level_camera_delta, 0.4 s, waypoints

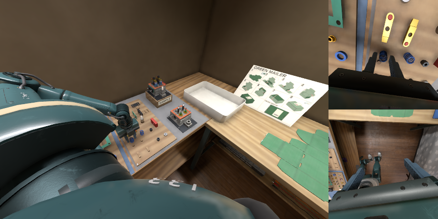R 452 87 -8, 0 100 0, 79 0 -62, 110. L -191 548 359, -1 100 0, 80 1 60, 33. Base. Head 38 42. Camera 580, 0 67 74, 100 0 0

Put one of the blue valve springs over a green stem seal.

L501508500500500500500 B500500500 E499500
